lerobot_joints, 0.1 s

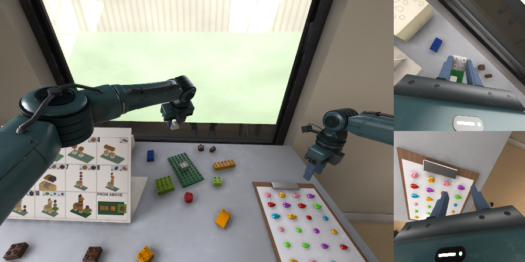R joints 99 53 -111 74 99 -79 -10, 536 -383 841, 0 -1 -100, 49 -87 1, 51. L joints 101 6 -108 49 77 -75 77, 695 123 942, 48 28 -83, 51 -86 0, 30. Torso joints 304. Base. Camera 118 4 1255, 85 4 -52, 4 -100 0
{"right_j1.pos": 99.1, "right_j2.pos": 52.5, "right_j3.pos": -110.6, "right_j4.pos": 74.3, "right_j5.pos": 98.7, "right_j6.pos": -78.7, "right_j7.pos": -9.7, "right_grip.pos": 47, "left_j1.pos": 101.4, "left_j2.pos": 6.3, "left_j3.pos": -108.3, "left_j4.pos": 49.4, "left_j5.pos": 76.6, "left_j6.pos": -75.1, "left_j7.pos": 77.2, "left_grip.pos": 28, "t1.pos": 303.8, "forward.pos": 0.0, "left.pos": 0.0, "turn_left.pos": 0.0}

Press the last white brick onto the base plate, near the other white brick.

{"right_j1.pos": 99.1, "right_j2.pos": 52.5, "right_j3.pos": -110.6, "right_j4.pos": 74.4, "right_j5.pos": 98.7, "right_j6.pos": -78.8, "right_j7.pos": -9.6, "right_grip.pos": 47, "left_j1.pos": 95.5, "left_j2.pos": 6.6, "left_j3.pos": -109.6, "left_j4.pos": 50.6, "left_j5.pos": 72.2, "left_j6.pos": -70.9, "left_j7.pos": 81.4, "left_grip.pos": 1, "t1.pos": 303.7, "forward.pos": 0.0, "left.pos": 0.0, "turn_left.pos": 0.0}
